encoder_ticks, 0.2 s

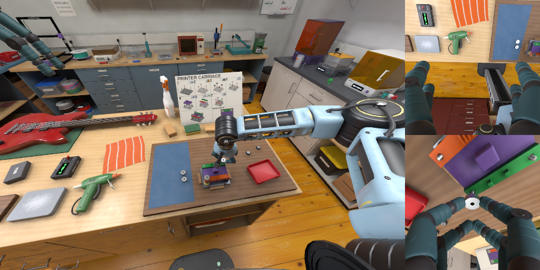R joints 99 43 -110 116 -107 80 -158, 461 -172 963, 24 -17 -96, 59 81 0, 15, tips 18 -15 130, 19 15 131, -19 6 128, -19 -6 128. L joints 153 29 -139 59 -42 111 -75, 476 303 1351, 0 0 -100, 0 -100 0, 112, tips 19 66 131, 19 -66 131, -19 -66 131, -19 66 131. Torso joints 745. Base. Head -10 45. Camera 134 -14 1447, 69 -12 -71, -17 -98 0
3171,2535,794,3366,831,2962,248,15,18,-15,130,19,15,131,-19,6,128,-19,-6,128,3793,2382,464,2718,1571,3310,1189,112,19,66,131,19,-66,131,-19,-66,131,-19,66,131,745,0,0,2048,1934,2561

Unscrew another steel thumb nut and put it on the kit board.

3178,2490,822,3348,878,3020,382,0,18,-3,125,19,-5,122,-19,-5,122,-19,5,123,3793,2383,463,2718,1571,3309,1189,112,19,66,131,19,-66,131,-19,-66,131,-19,66,131,745,0,0,2048,1934,2561
